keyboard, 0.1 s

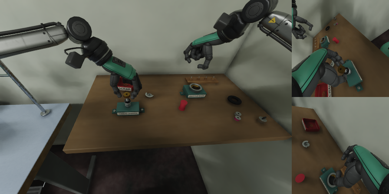R 201 213 420, -1 100 0, -53 0 85, 21, tips 17 22 107, 17 72 107, 7 44 74, -10 40 66, -21 39 60. L -62 273 305, -2 100 0, -100 -2 -7, 32, tips 14 -23 124, 24 -69 125, 7 -69 125, -10 -42 59, -22 -41 54. Base. Camera 1229, 2 68 73, 100 -3 0

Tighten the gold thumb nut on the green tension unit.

L> d1 r1 w1 q10
